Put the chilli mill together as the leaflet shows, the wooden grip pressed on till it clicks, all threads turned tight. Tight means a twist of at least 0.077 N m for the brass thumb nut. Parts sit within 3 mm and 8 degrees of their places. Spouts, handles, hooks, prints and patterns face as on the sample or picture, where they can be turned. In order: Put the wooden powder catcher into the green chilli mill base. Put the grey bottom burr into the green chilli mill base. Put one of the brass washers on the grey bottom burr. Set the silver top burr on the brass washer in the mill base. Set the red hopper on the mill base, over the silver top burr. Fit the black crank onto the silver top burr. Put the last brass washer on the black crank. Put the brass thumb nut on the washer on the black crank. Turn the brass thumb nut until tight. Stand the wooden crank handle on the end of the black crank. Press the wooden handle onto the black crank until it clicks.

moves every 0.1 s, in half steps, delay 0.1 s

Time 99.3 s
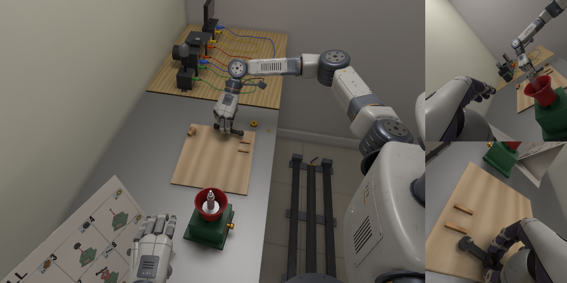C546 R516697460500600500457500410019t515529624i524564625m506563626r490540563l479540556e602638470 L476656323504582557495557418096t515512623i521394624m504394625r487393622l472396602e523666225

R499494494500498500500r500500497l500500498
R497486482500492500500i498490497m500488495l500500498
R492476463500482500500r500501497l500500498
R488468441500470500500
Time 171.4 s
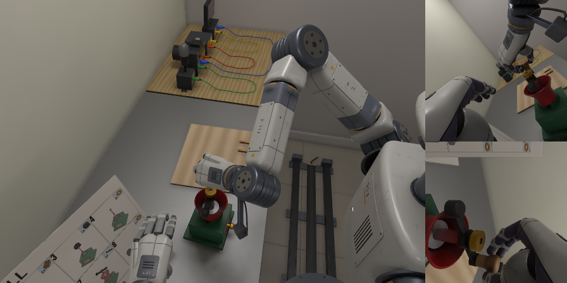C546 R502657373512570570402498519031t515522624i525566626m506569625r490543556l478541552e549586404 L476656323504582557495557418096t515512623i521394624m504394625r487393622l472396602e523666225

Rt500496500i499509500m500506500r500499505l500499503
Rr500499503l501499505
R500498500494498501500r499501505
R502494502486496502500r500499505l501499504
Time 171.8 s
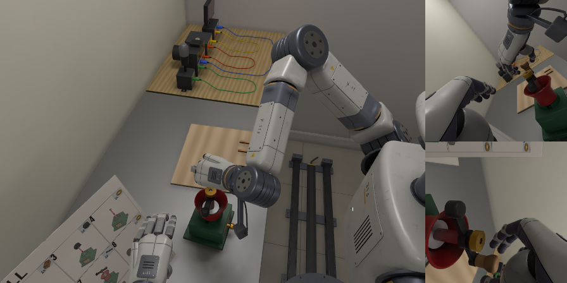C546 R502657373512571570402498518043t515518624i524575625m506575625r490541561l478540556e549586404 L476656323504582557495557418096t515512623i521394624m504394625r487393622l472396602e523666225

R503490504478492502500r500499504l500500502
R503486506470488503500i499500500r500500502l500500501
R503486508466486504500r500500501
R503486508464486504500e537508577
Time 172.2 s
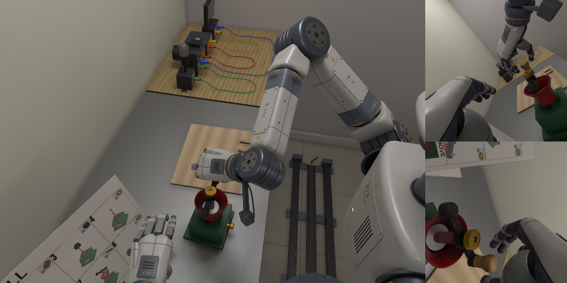C546 R502655373505583555401499511042t515518624i524575625m506575625r490540565l478539559e554586417 L476656323504582557495557418096t515512623i521394624m504394625r487393622l472396602e523666225

R503486508464488502500
R503486506464488502500
R503488508464486500500
R501488508464486500500
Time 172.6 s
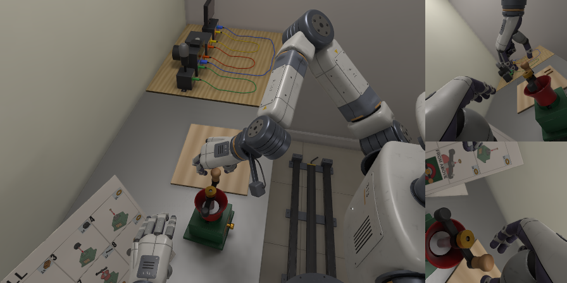C546 R503652374500595532400499502042t515518624i523575625m506575625r490540566l478539559e562590433 L476656323504582557495557418096t515512623i521394624m504394625r487393622l472396602e523666225

R501488508463486498500
R501490508465486498500
R501492508467488497500
R501494506473490496500
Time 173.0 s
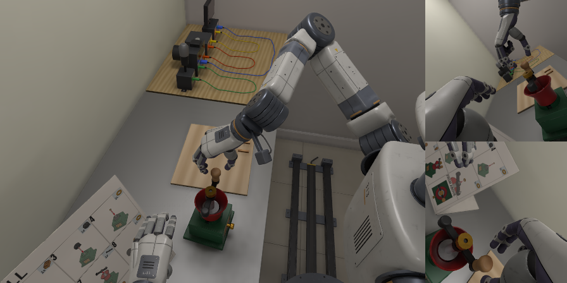C546 R503651374499599511400499493042t515518624i523575625m506575625r490540566l478539559e567597443 L476656323504582557495557418096t515512623i521394624m504394625r487393622l472396602e523666225

R503498504481494497500t500505500i500495500m500496500
R500502502
Rt500505500i500495500m500496500
R500504498t500504500i500495500m500496500
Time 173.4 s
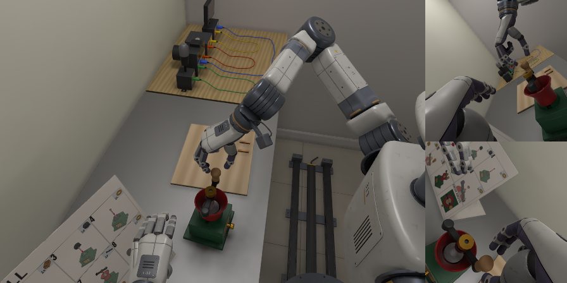C546 R503650375500600500401500489033t515522624i523570625m506571625r490540566l478539559e571602449 L476656323504582557495557418096t515512623i521394624m504394625r487393622l472396602e523666225

Rt500504500i500495500m500496500
Rt500504500i500495500m500496500
Rt500504500i500495500m500496500
Rt500505500i500495500m500496500
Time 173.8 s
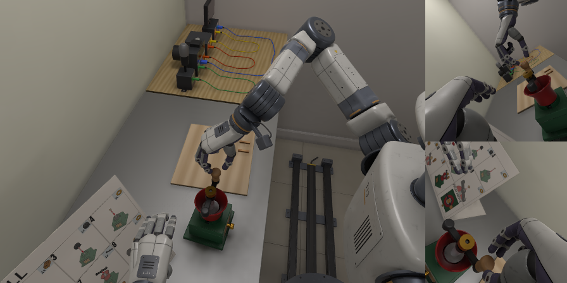C546 R503651374500600500401500489025t515526624i523565626m506567625r490540566l478539559e571602449 L476656323504582557495557418096t515512623i521394624m504394625r487393622l472396602e523666225

Rt500505500i500494500m500496500
Rt500505500i500494500m500496500
Rt500505500m500496500
Rt500505500m500496500
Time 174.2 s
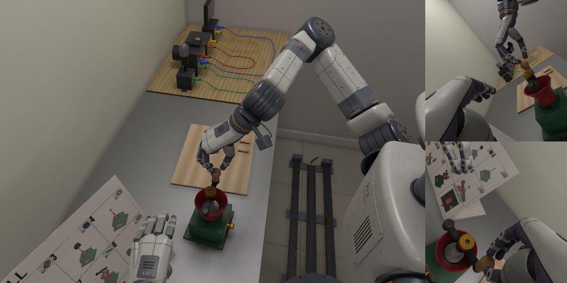C546 R503651374500600500401500490013t515532625i523558626m506562625r490540566l478539559e571602449 L476656323504582557495557418096t515512623i521394624m504394625r487393622l472396602e523666225

Rt500504500m500496500
Rt500503499i500498499m500499500
R500506502t501511496i499494498m500495498r500500498l501500499e504496499
R499514504t500504499i500498500m500499500r500500501l501500500
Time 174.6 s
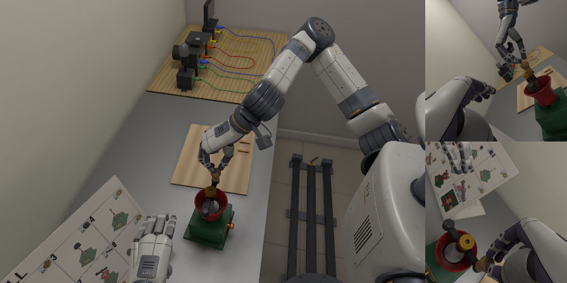C546 R503651374500600500401500490004t516537624i523555625m506558625r490540566l478539559e571602449 L476656323504582557495557418096t515512623i521394624m504394625r487393622l472396602e523666225

R501518506t500509497i499496498m500496498r500500498l500500499
R501518508t501513495i499494497m500494497r500500497l500500497
R501518506t499495502i501504501m500500501r500500501l500500501
R501520504i501505502r500500502
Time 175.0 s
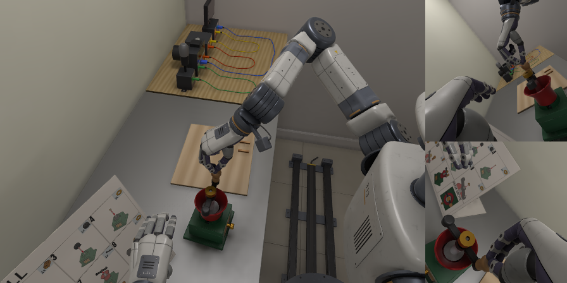C546 R503653376499600500401499490000t515545622i523552624m506553623r490540563l479539557e571603450 L476656323504582557495557418096t515512623i521394624m504394625r487393622l472396602e523666225

R501524504i501506502l500500502
R501528504i501507503r500500501
R501534504i502508503m500502501
R503538504i502509504m501502501
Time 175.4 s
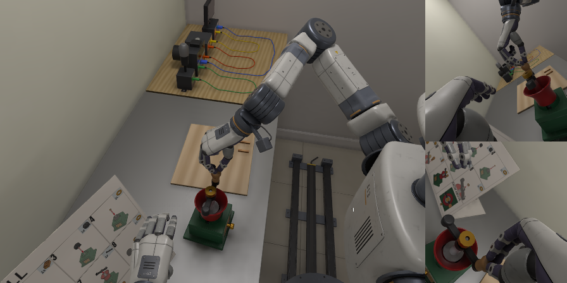C546 R503654376498600499401498490000t514538624i523552623m506555624r490540566l478539559e571604451 L477656323503582557495557418096t515512623i521394624m504394625r487393622l472396602e523666225

Ri502510504
R503536506t501500500i502511504m501503501
Ri503512504
Ri503513504m500502501
Ri503514504
R503528504i503515505
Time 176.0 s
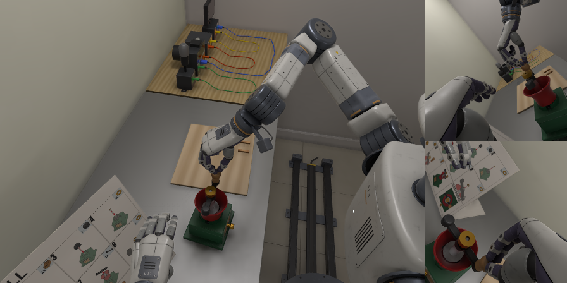C546 R503654376497600499401497490001t515538624i523552624m507556625r490540566l478539559e572604451 L477656322503582557495557418096t515512623i521394624m504394625r487393622l472396602e523666225

R500516500i503515505
R498502498t500488500i504529503m499514501
R495492495t500482500i502533501m499518500
R497488492t500484500i502535499
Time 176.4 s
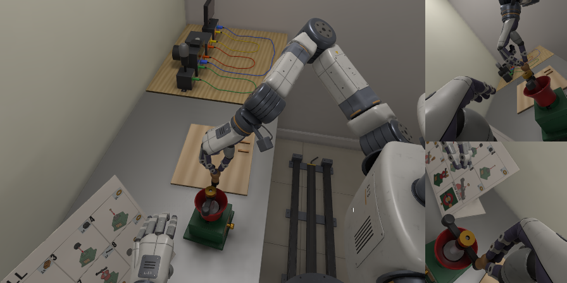C546 R503653376499600499401499490018t515532625i525566627m506565626r490540566l478539559e571603450 L477656323504582557495557418096t515512623i521394624m504394625r487393622l472396602e523666225

R497488494i499507498m500506499
R502498500i498491499
R502514502i498487500
R498526502i499492500e498502500
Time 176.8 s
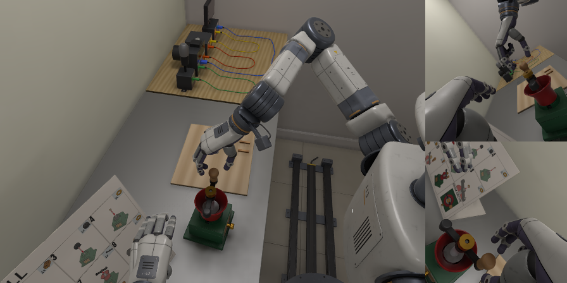C546 R503652375500600500401500489044t515520625i525583626m506574625r490540566l478539559e571603449 L476656323504582557495557418096t515512623i521394624m504394625r487393622l472396602e523666225

R496528501
R498520498t500505500i500495500m500495500
R502512498i500495500
R500504500t500505500i500494500
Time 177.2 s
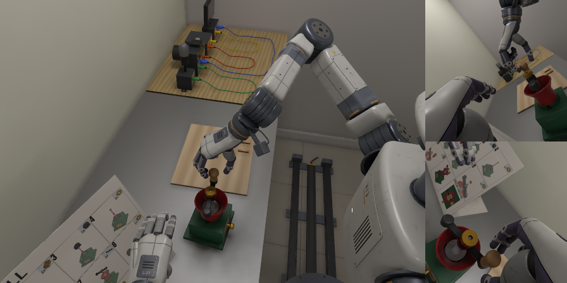C546 R503657375500600500401500490036t515522625i523573626m506572625r490540566l478539559e570604450 L476656323504582557495557418096t515512623i521394624m504394625r487393622l472396602e523666225

Rt500505500i500494500m500495500
Rt500505500i500494500
Rt500505500i500494500m500495500
Rt500502500m500495500
